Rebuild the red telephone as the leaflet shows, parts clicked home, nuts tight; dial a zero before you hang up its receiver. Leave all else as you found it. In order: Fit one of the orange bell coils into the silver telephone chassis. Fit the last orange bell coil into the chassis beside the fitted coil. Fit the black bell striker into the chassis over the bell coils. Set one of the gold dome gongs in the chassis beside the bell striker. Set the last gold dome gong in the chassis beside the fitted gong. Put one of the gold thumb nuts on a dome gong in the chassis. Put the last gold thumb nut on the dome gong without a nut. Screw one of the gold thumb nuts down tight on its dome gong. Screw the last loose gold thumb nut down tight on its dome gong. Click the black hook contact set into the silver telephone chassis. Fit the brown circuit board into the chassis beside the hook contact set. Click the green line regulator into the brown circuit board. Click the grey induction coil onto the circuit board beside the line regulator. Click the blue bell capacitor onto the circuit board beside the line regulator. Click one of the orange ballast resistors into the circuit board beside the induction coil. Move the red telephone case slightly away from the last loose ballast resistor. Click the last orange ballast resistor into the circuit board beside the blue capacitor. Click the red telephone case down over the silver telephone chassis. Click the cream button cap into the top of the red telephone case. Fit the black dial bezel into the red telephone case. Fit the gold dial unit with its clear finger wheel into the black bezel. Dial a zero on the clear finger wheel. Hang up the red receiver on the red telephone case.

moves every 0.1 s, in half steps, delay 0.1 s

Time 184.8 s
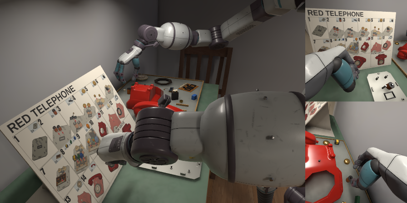C527 R468604523498600499411498454038t521529653i534586655m509587654e594561582 L484604368518584551598491480000t530447601i526441653m508446593e608536313

R501552502
R504546502
R501532502
R500520500
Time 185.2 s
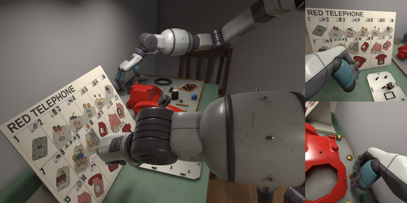C527 R468614523497600499412497453038t521529653i534586655m509587654e596564581 L483604368518584551598491480000t530447601i526441653m508446593e608536313

R499516498
R499508498
hold
hold
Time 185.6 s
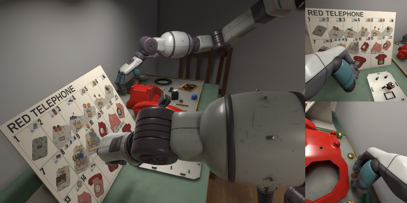C527 R468617523497600499411497454038t521529653i534586655m509587654e596565580 L484604368518584551598491480000t530447601i526441653m508446593e608536313

Rt500503500i500495499m500497500
Rt500505500i500494499m500496500
Ri500494500
Rt500504500i500496500m500496500
Rt500503500i500496500m500496500
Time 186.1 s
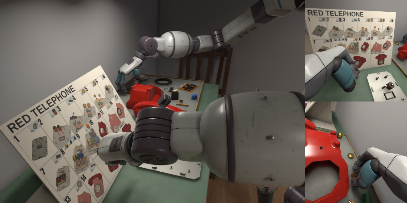C527 R468617523497600499411497454028t521533653i534581654m509584654e596565580 L484604368518584551598491480000t530447601i526441653m508446593e608536313

Rt500503500i500495500m500496500
Rt500503500m500496500
Rt500503500i500496500m500496500
Rt500504500i500495500m500496500
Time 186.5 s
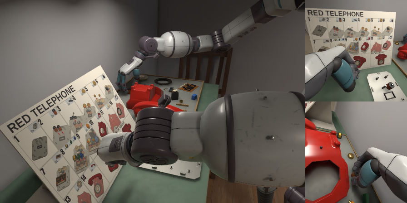C527 R468617523497600499411497454020t521537653i534575655m509579654e596565580 L484604368518584551598491480000t530447601i526441653m508446593e608536313

Rt500504500i500495500m500496500
Rt500501500i500495500m500496500
Rt500499500i500501500m500496500
Rm500495500
